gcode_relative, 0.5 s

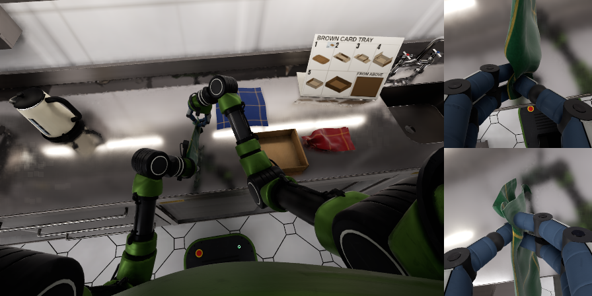R 611 14 160, 4 15 -99, -30 -94 -15, 0, tips 0 -9 145, 12 5 144, -12 5 145. L 418 77 158, 44 1 -90, -30 -94 -15, 0, tips 0 4 143, 12 -8 146, -12 -7 148. Base. Camera 98 -9 847, 48 -7 -88, -15 -99 0

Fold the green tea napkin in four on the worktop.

T1 G91 G1 X-18.2 Y-50.4 Z-1.9 A-11.9 B4.1 C-1.2 S0.0
T1 M100 (thumb) 0.0 0.9 -0.1
T2 G91 G1 X-16.9 Y-47.7 Z-2.2 A-12.3 B3.3 C-1.5 S0.0
